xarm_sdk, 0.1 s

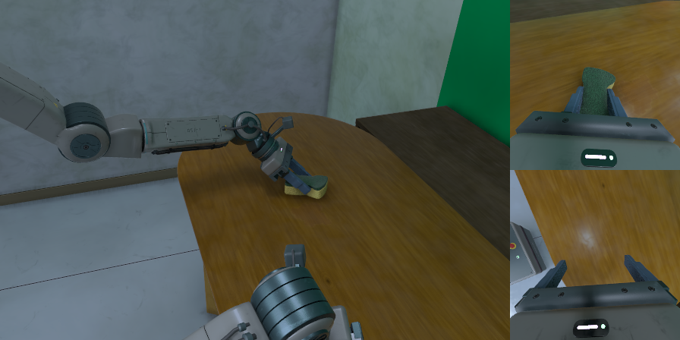R 626 -225 105, 32 30 -90, 93 -29 23, 110. L 839 267 21, 66 -37 -65, -48 -88 1, 42. Camera 421 -571 675, 27 79 -55, 95 -32 1
right.set_servo_cartesian([626.3, -224.8, 105.4, 165.6, -21.6, 77.9])
right.set_gripper_position(850)
left.set_servo_cartesian([838.7, 267.0, 21.0, 179.4, -49.4, -28.1])
left.set_gripper_position(326)

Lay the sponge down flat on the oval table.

right.set_servo_cartesian([627.3, -223.9, 105.0, 165.6, -21.5, 78.0])
left.set_servo_cartesian([839.1, 268.9, 17.1, 179.9, -49.0, -28.3])
left.set_gripper_position(313)
